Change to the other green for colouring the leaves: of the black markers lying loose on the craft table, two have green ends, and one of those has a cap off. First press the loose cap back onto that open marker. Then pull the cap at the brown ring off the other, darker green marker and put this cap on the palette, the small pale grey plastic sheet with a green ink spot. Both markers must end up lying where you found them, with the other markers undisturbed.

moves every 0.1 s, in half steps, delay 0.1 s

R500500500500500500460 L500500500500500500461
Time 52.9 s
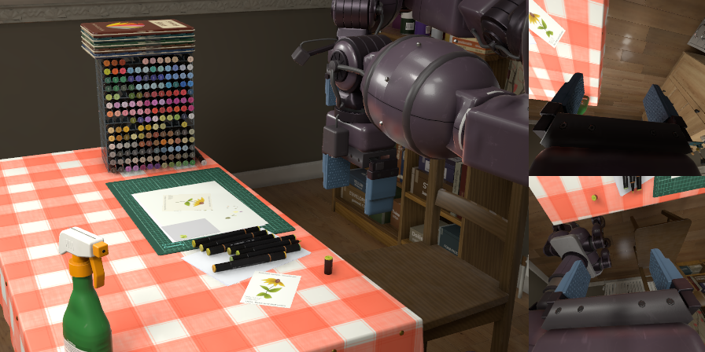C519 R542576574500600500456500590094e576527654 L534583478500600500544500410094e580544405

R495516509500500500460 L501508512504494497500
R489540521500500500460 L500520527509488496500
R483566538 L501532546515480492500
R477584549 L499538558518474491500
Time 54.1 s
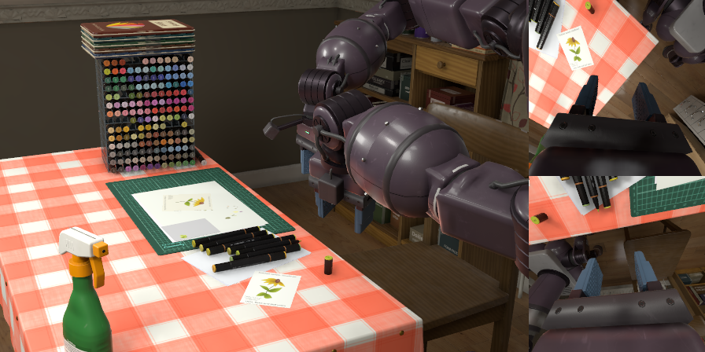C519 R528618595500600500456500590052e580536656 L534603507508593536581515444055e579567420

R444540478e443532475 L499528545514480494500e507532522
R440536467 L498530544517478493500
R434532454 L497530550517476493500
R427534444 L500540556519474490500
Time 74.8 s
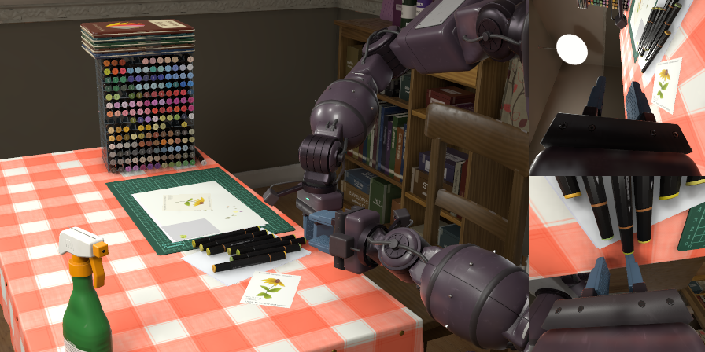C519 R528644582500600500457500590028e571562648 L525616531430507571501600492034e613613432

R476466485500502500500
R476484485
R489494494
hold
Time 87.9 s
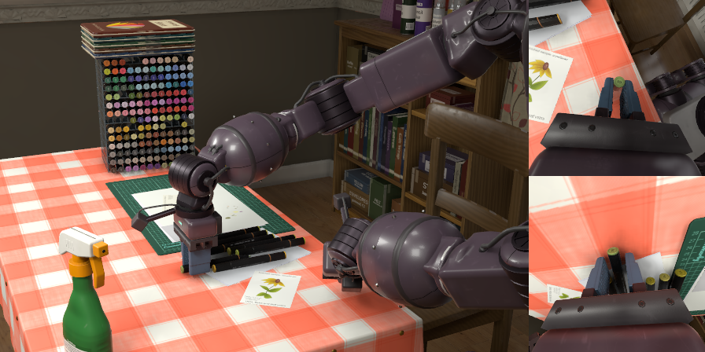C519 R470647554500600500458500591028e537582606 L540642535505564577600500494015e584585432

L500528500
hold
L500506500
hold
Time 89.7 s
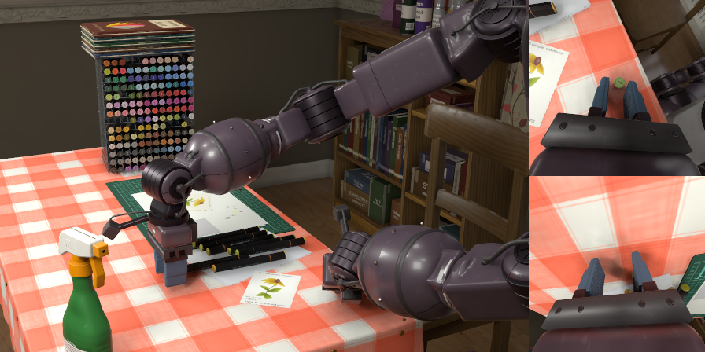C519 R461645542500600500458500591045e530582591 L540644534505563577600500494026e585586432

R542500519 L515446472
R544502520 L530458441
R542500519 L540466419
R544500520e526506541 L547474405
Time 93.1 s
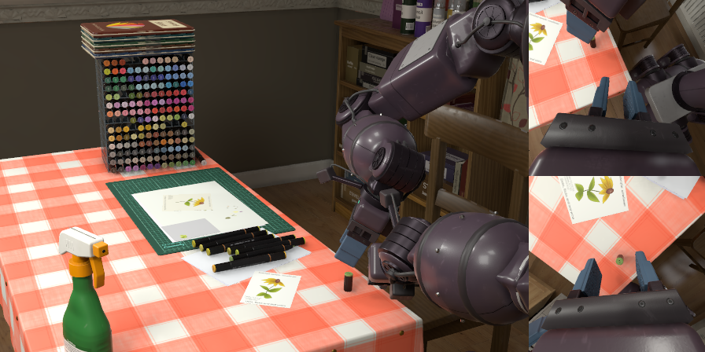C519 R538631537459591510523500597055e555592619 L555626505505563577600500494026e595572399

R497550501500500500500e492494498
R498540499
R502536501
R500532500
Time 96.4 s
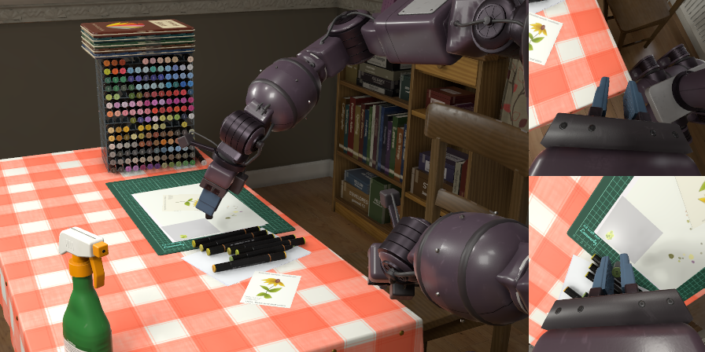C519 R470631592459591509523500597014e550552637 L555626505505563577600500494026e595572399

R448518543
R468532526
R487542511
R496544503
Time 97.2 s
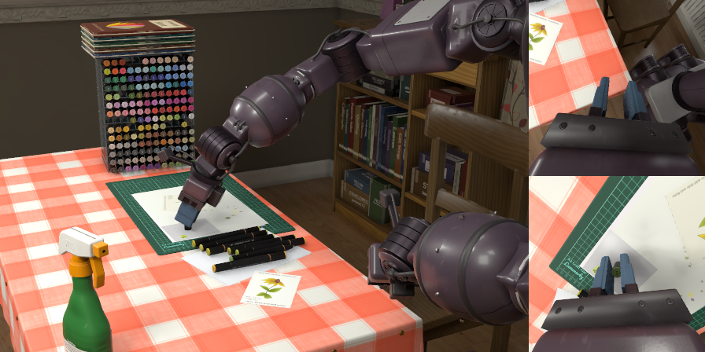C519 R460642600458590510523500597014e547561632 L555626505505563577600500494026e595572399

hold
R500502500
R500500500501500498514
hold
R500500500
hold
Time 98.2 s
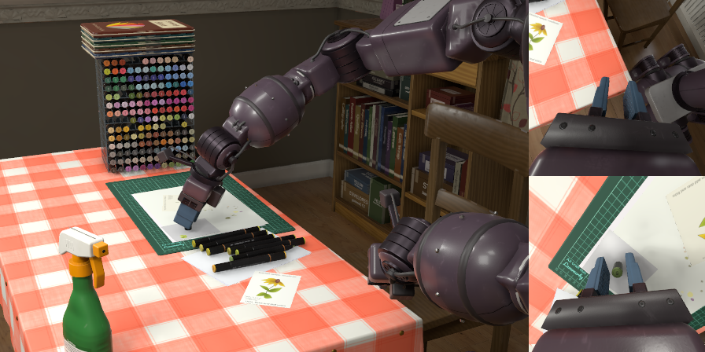C519 R460642600459591510523500597028e546561632 L555626505505563577600500494026e595572399

R502458501
R510442503
R520438506
R536430509
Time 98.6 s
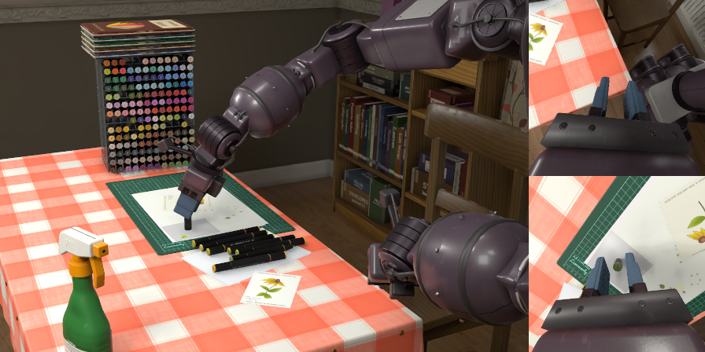C519 R461635600459590510523500597028e547555634 L555626505505563577600500494026e595572399

R550424512
R560420515498500499500
R561420513
R553430511
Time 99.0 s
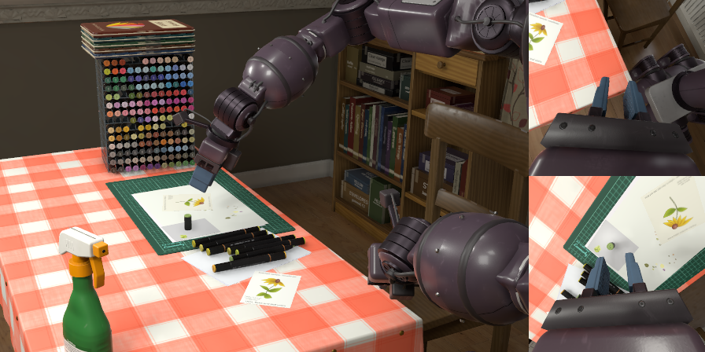C519 R470621602458590510523500597028e552539641 L555626505505563577600500494026e595572399

R543444509
R524468506
hold
hold
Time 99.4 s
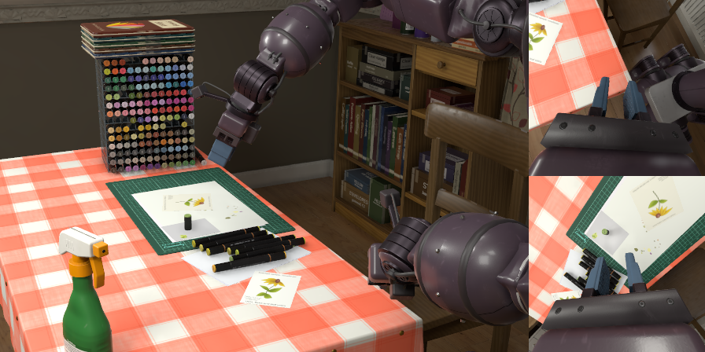C519 R478609604458590510523500597028e557522643 L555626505505563577600500494026e595572399

R499500502
hold
hold
hold
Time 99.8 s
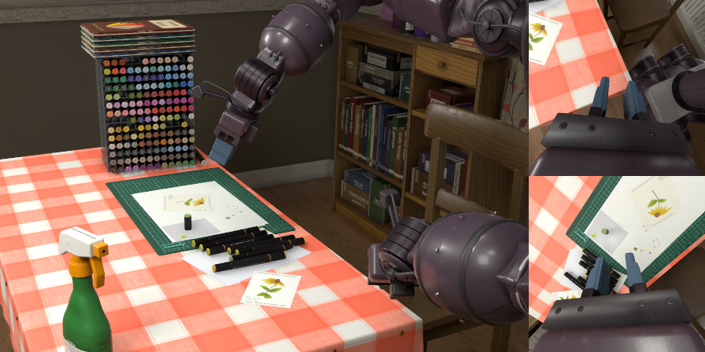C519 R478609604459591510523500597028e557521643 L555626505505563577600500494026e595572399

hold
hold
hold
hold
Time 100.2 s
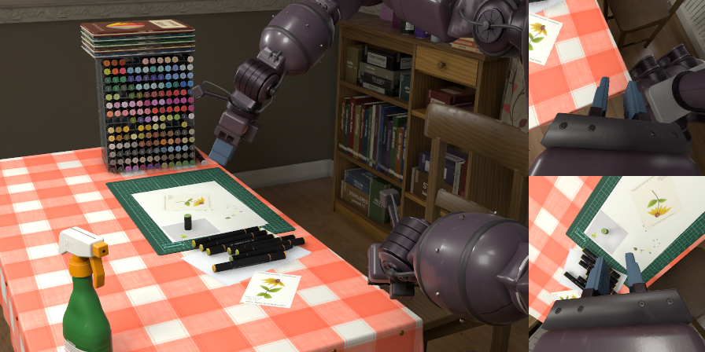C519 R478609604459591510523500597028e557521643 L555626505505563577600500494026e595572399

hold
hold
hold
hold
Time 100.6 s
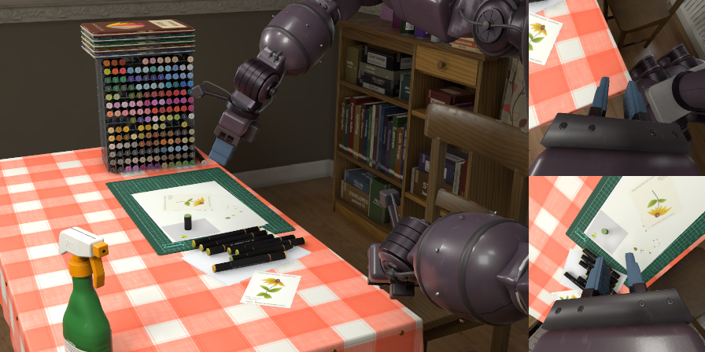C519 R478609604459591510523500597028e557521643 L555626505505563577600500494026e595572399

done
